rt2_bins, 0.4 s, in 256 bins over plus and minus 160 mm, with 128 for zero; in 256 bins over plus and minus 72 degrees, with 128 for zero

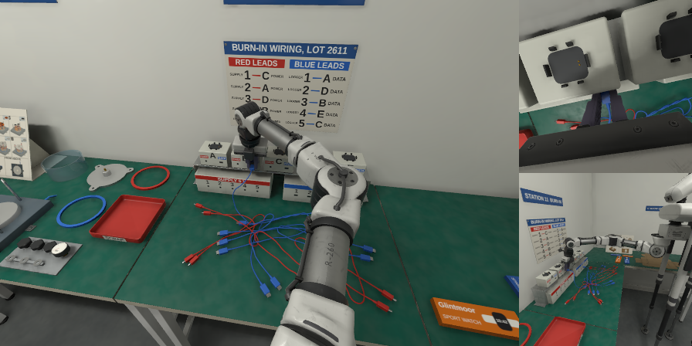R 927 122 151, 23 0 -97, -3 -100 -1, 16. Base. Head 7 39. Camera 255 11 657, 77 10 -63, 13 -99 0

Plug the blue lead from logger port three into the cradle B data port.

0 128 128 128 128 127 128 184 128 128 128 128 128
